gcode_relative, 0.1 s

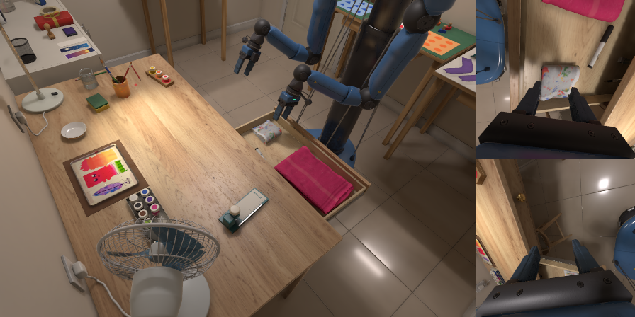R 418 -331 841, 47 0 -88, -88 -2 -47, 64. L 399 -36 755, 36 0 -93, 93 0 36, 55. Base. Camera 1207 647 1656, -41 -50 -76, -81 59 5

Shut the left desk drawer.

T2 G91 G1 X-2.0 Y8.4 Z2.8 A-0.3 B-0.5 C0.0 S50.2
